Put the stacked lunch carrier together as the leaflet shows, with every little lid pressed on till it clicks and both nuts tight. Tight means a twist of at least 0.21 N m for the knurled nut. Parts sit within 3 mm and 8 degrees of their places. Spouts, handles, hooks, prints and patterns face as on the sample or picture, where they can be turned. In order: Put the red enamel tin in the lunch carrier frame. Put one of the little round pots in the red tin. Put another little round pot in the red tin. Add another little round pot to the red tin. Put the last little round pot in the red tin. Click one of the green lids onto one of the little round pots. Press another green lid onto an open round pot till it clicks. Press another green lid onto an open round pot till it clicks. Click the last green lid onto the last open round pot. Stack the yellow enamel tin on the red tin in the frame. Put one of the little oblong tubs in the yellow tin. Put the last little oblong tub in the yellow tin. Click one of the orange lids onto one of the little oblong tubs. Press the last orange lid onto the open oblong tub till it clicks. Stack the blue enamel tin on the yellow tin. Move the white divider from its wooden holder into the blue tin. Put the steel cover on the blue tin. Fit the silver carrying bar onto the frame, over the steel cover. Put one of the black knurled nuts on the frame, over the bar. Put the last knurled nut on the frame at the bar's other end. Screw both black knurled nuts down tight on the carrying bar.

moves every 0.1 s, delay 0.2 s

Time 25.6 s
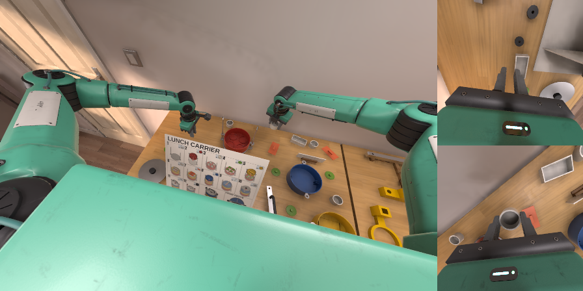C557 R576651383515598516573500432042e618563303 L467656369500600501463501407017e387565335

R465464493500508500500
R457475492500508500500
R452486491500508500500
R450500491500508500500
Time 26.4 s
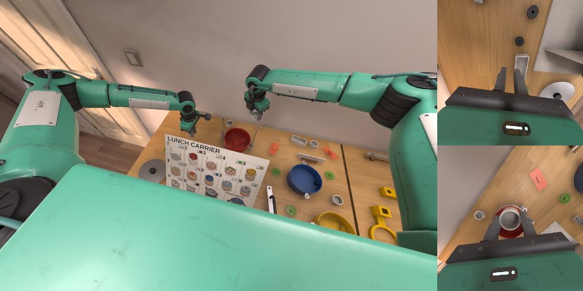C557 R543632378518598512555500416042e602554312 L467656369500600501463501407017e387565335

R499548498501507500500
R501542498501505501500
R501534498501504500500
R501523498500503500500
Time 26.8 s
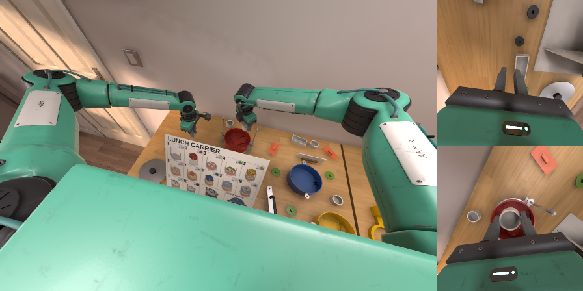C557 R537651377519598509545500410042e594566314 L467656369500600501463501407017e387565335

R500515499500502500500
R501507499
hold
hold
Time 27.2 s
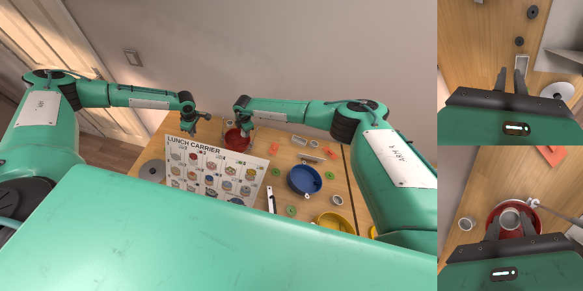C557 R537663377520598509540500408042e591573314 L467656369500600501463501407017e387565335

hold
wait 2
R502499498
hold
hold
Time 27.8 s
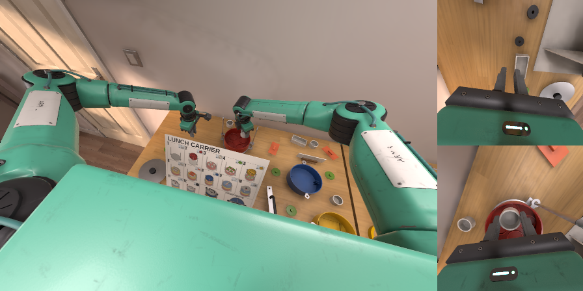C557 R537664377520598509540500408042e591573314 L467656369500600501463501407017e387565335

hold
R500505499
R500513499
R501520499
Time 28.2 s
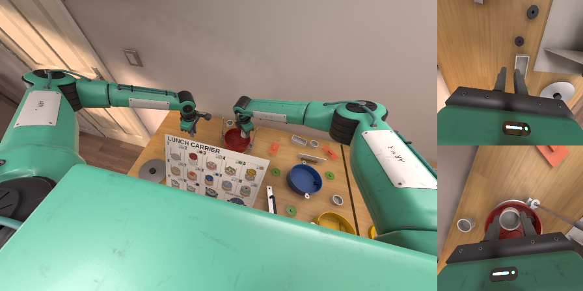C557 R538664377520598509540500408042e591573314 L467656369500600501463501407017e387565335

R501522499
R501518499
R500512498
R500508499
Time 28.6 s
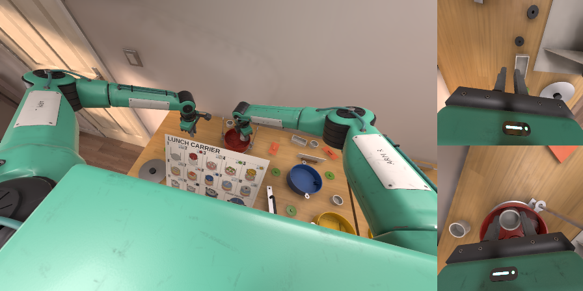C557 R538673376520598508540500408042e589578314 L467656369500600501463501407017e387565335

R501507498
R501504498
hold
hold
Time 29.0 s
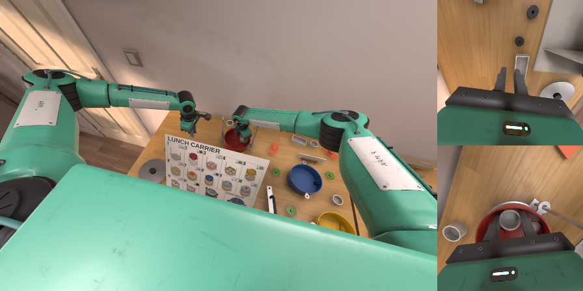C557 R538677377520598509540500408042e587581313 L467656369500600501463501407017e387565335

R501500499500500500510
R501500499500500500509
hold
hold
R500494499
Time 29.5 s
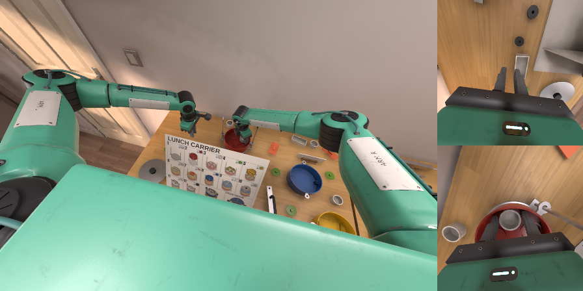C557 R538677377520598509540500408051e587581313 L467656369500600501463501407017e387565335

R500486499
R501477497
R500469494
R499466485e513477501
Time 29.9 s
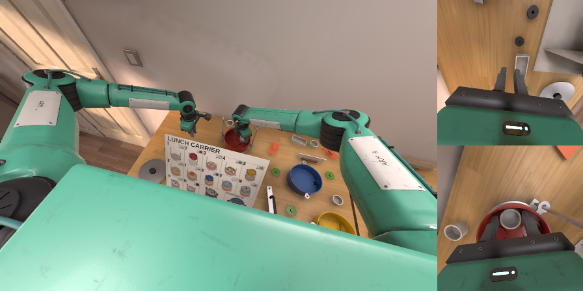C557 R538674377520598509540500408051e588580313 L467656369500600501463501407017e387565335

R497469470
R500473458
R505474451499500501500
R515476452
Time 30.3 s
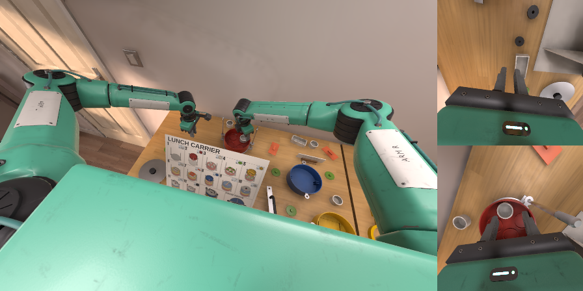C557 R537662370520598509540501408051e595571313 L467656369500600501463501407017e387565335

R525478455499500501500
R533480459499500502514
R540482463
R544486467498501502500
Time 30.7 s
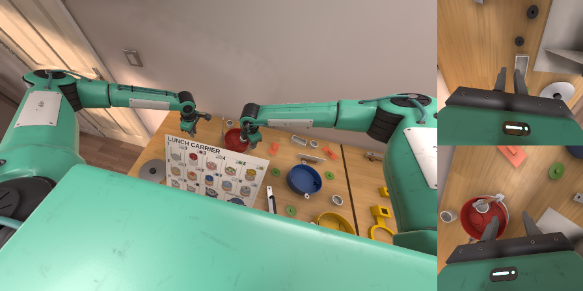C557 R542652351518598509541501409051e610563308 L467656369500600501463501407017e387565336

R546490470
R549493470498500502500e542491461
R549496471498500503500e541491457
R549499472499500503500
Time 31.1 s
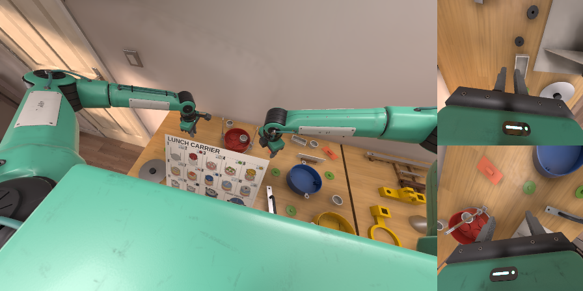C557 R560646337516599507540501408065e629558294 L467656369500600501463501407017e387565336

R548503472499500503500
R548506471498500503500
R546508473498500504500
R546511473498500504500
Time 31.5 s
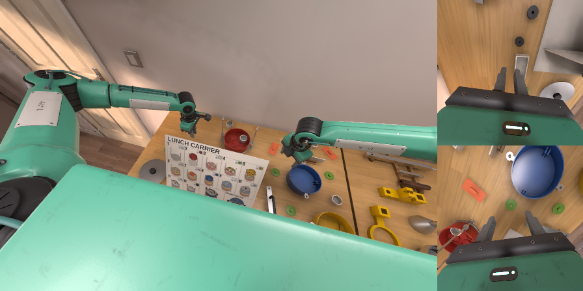C557 R581646325511599506540501408065e646556274 L467657369500600501463501407017e387565336

R546513473498500504500e518500452
R545514474498500504500
R544515474498501505500 L499499499
R543518473497501506500
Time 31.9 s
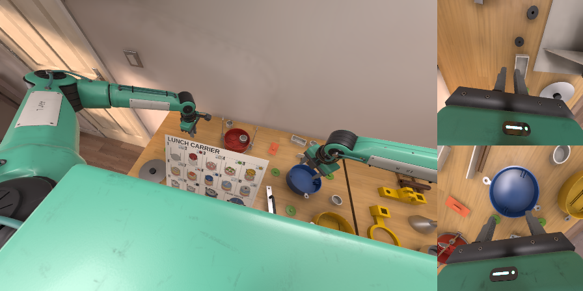C557 R601651313505600503540501409065e657556251 L467656369500600501463501407017e387565336

R542519474497500506500
R541521473497500506500
R538522474497500507500
R534521476496500508500
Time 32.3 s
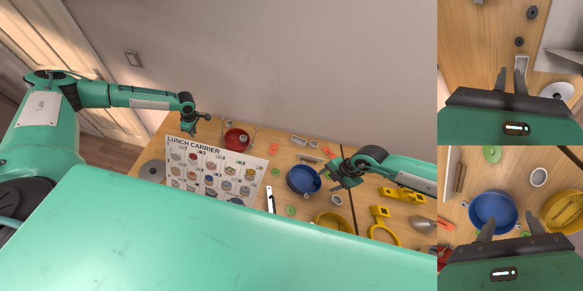C557 R620658302496600499540501408065e661558231 L466656369500600501463501407017e387565336

R528518480497500507500
R521515484498500505500
R513510489498500504500
R507505494
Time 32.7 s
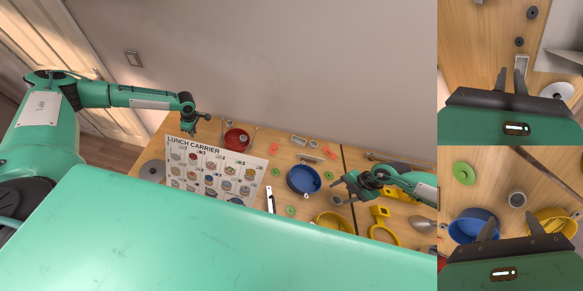C557 R635668292485599494540501408065e661559221 L466656369500600501463501407017e386565336

R502501497
R500499498500500500500
R499499499
hold
